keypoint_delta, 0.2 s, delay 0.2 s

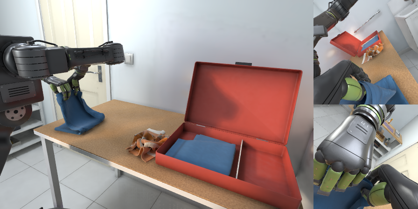R -483 319 1071, 8 100 -2, -90 8 44, 0, tips 17 46 121, 22 61 126, 3 58 124, -12 54 121, -27 56 109. L -507 319 972, 31 95 -8, -92 32 23, 0, tips 14 -47 121, 21 -59 126, 4 -57 125, -13 -52 122, -27 -53 109. Base. Camera 501, 1 33 95, 100 -4 0

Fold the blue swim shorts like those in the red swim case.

R458551512512498498512500497t501519491i498482493m501494497r500501500 L463552511504498500504497501t504480490i499518493m501508496r500500500l500500500 B500500500
